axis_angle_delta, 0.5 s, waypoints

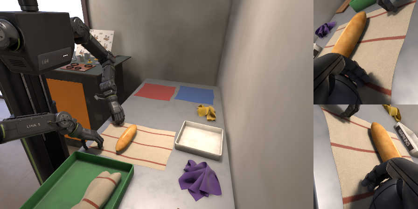R 317 -111 814, 2 1 -100, 76 65 2, 42, tips 13 12 104, 18 67 105, 4 67 105, -11 67 103, -23 69 91. L 323 108 814, 2 -2 -100, -77 64 -2, 42, tips 13 -12 104, 17 -66 105, 3 -67 106, -10 -67 102, -23 -69 92. Base. Camera 755 -643 1383, -22 85 -48, 97 26 3

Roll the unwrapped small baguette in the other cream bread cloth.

right position: 0.0 0.0 -0.4; rotation: -0.80 -0.56 -0.24 0.1; gripper: 3.5; thumb: 0.0 0.4 0.0; index: 0.0 -0.4 0.0; middle: 0.0 -0.3 0.0; ring: 0.0 -0.4 0.0; little: 0.0 -0.5 0.0
left position: 0.0 0.0 -0.4; rotation: 0.52 0.69 -0.51 0.7; gripper: 3.5; thumb: 0.0 -0.5 0.0; index: 0.0 0.4 0.0; middle: 0.0 0.4 0.0; ring: 0.0 0.3 0.0; little: 0.0 0.4 0.0
base: 0.0 0.0 0.0
